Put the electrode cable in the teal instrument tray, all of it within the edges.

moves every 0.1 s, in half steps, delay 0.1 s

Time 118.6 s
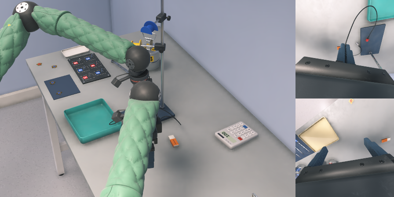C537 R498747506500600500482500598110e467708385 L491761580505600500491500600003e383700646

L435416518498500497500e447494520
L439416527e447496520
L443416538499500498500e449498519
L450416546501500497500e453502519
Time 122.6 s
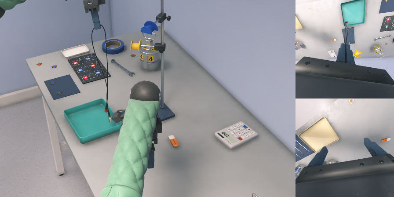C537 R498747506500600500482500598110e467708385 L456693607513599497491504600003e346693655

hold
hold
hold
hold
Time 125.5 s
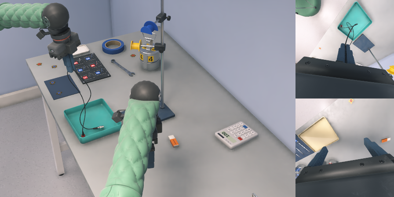C537 R498748506500600500482500598110e467708385 L429731595512599501562492578003e329719668

L446574546510562501500
L452566554510562501500
L461556563508560502500
L475548574508558502500
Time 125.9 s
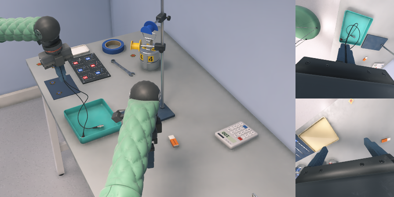C537 R498747506500600500482500598110e467708385 L419746605512599502589488543003e318738672

L486540581510556501500
L500532582510556501500
L516526583508556502500
L537524575508554502500
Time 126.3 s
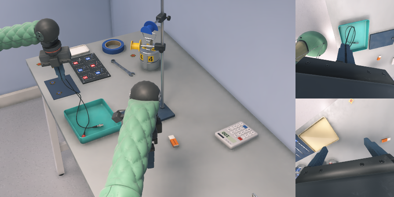C537 R498747506500600500482500598110e467709384 L416756622512599503599488502003e307753673

L556526567510554501500
L575526552510554501500
L587526541508552502500
L593530524507552501500e562444500
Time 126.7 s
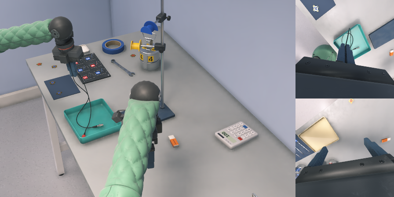C537 R498748506500600500482500598110e467709384 L426762636511599503593491463003e309753673

L593536508509552500500e565438498
L590538489509550500500e571444497
L585544471507548501500e581450494
L579548454504546500500e582452491
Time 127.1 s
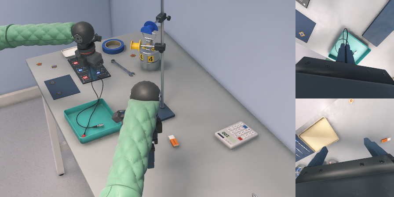C537 R498748506500600500482500598110e467709384 L445770640511599504573495432003e321742673

L568546442504544500500e577454490
L552544430504542500500
L537538422506540499500
L518536417504536500500
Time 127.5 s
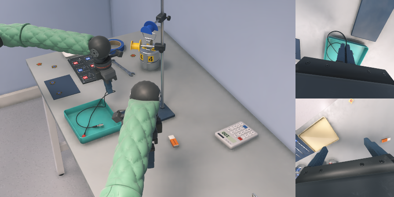C537 R498747506500600500482500598110e467708384 L460781629511599504547499412003e336733671

L504532413504534500500e550484491
L492528420502530499500e538484490
L485524428503528501500
L480520443503526501500
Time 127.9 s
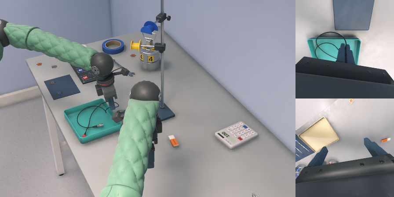C537 R498747506500600500482500598110e467708384 L462789612512599505524502403003e344730670

L475518455503524501500
L464518468501522502500
L452518476501522502500
L432522485503522501500
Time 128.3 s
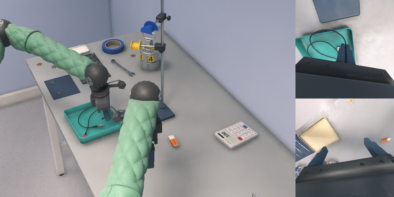C537 R498748506500600500482500598110e467708385 L457794603511599505507504400003e345731670

L416524489503522501500e444538515
L417520495500518500500e440536511
L433514498500512500500
L461506499501506502500
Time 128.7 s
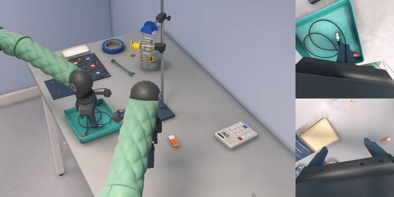C537 R497747506500600500482500598110e467708384 L442799601512599504492505400003e333738672

L487500498501502502500
hold
hold
L497496499
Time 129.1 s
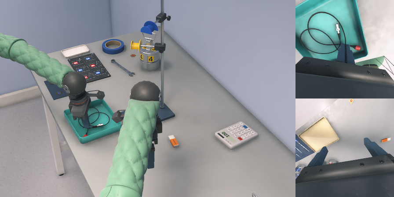C537 R498748506500600500482500598110e467709384 L437800601512599504489505401003e329741673

hold
L497496499
L498496501
hold
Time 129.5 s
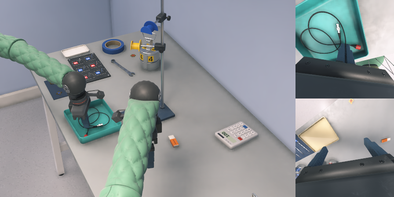C537 R498747506500600500482500598110e467708385 L437800601512599504489505401003e329742673

hold
hold
hold
hold
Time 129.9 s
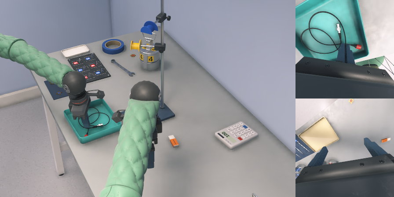C537 R498748506500600500482500598110e467709385 L437800601512599504489505401003e328742673

hold
hold
hold
hold
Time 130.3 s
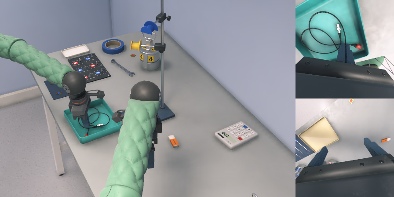C537 R498747506500600500482500598110e467709385 L437800601512599504489505401003e328742673

hold
hold
hold
hold
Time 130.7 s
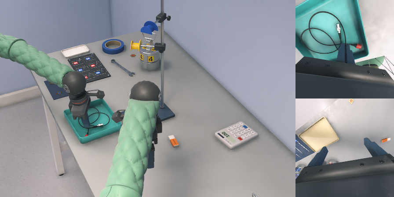C537 R498747506500600500482500598110e467709385 L437800601512599504489505401003e328742673

hold
hold
hold
hold
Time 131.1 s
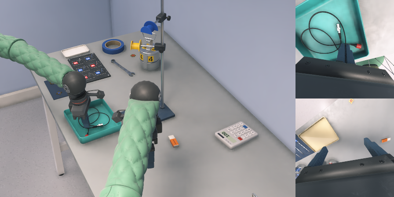C537 R498747506500600500482500598110e467709385 L437800601512599504489505401003e328742673

hold
hold
hold
hold
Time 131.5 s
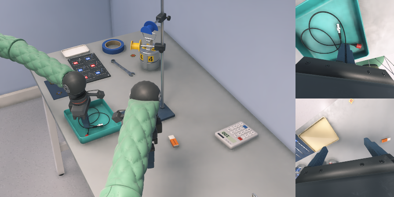C537 R498747506500600500482500598110e467709385 L437800601512599504489505401003e328742673

hold
hold
hold
hold
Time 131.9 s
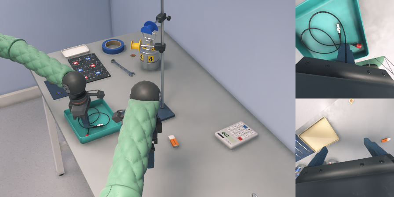C537 R498747506500600500482500598110e467709385 L437800601512599504489505401003e328742673

hold
hold
hold
hold
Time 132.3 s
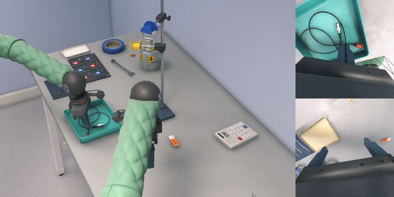C537 R498747506500600500482500598110e467709385 L437800601512599504489505401003e328742673

L501498497
L512502498
L524506498
L531508499
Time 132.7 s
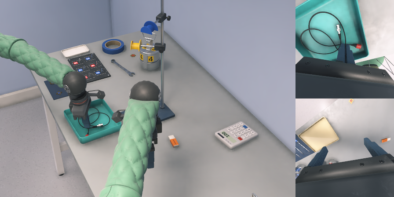C537 R498747506500600500482500598110e467709385 L438800601512599504489505401003e329741673

L530506500500500500540
L518502499500500500540
L503498498500500500540
L496496497502500499527
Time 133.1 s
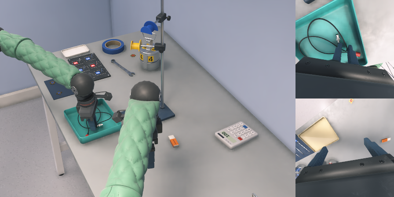C537 R498748506500600500482500598110e467708385 L444802602511599504489505401028e335739672

hold
hold
hold
hold
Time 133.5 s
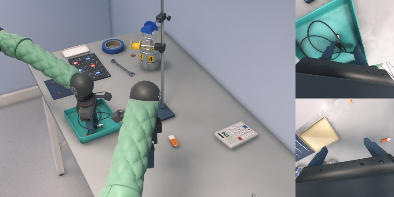C537 R498747506500600500482500598110e467708385 L444802601511599505489506401055e335739672

L499496498
hold
hold
hold
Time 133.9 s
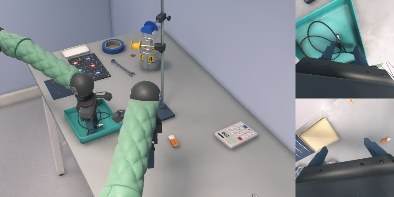C537 R498748506500600500482500598110e467708384 L444802602511599505489506401055e335739672

hold
L501498497
hold
hold
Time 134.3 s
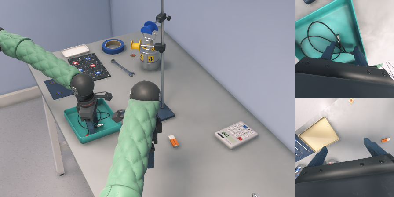C537 R498747506500600500482500598110e467708385 L444802601511599505489506401055e335739672

hold
L498486497
L498476497
L498458497
L496442497
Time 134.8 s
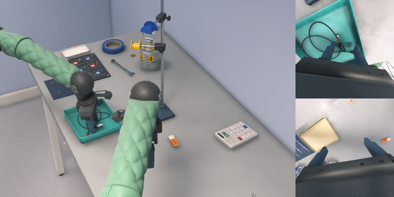C537 R498747506500600500482500598110e467708385 L444800601511599505489506401055e335738672

L494430497e503476496
L489426492
L480422484
L470422478
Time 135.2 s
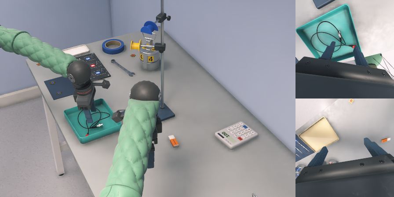C537 R498747506500600500482500598110e467708384 L442786600512599505489506401055e334735672

L460420474
L457426471
L464442476e495484498
L475464484e499488498
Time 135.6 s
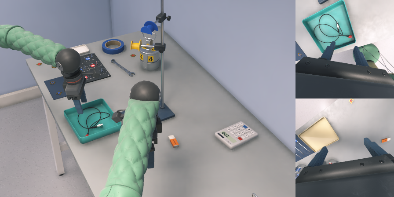C537 R498747506500600500482500598110e467708385 L435770595512599505489506401055e332733671

L488480491e502490499
hold
hold
hold
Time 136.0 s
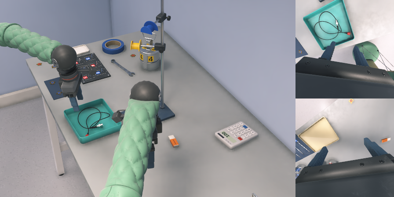C537 R498748506500600500482500598110e467709385 L433767594512599505489506401055e331731671

hold
hold
hold
hold
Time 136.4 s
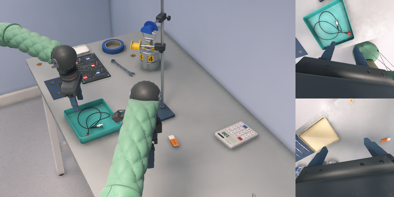C537 R498747506500600500482500598110e467708385 L433767594512599505489506401055e331731671

hold
hold
hold
hold
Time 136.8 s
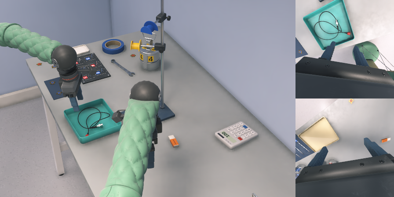C537 R498747506500600500482500598110e467708385 L433767594511599505489506401055e331731671

done
